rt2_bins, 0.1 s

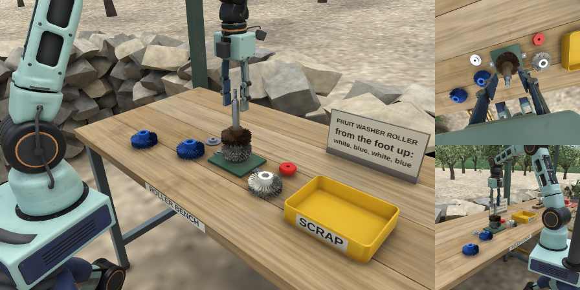R 493 -195 202, 0 0 -100, -22 -98 0, 54. Base. Camera -227 -634 523, 72 51 -48, 55 -83 -5

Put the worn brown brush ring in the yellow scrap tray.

0 128 128 113 128 128 128 155 128 128 128
